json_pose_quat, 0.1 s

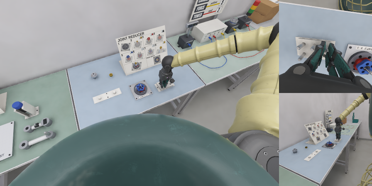R 611 -303 62, -1 0 -100, -4 100 0, 11. Base. Head -12 60. Camera 116 -15 853, 50 -10 -86, -21 -98 0
{"arm": {"position": [0.611, -0.303, 0.062], "rotation": [0.004, 0.022, -1.000, 0.002], "gripper": 0.011}, "base": [0.000, 0.000, 0.000], "head": [-0.207, 1.039]}

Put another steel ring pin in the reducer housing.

{"arm": {"gripper": 0.000}}
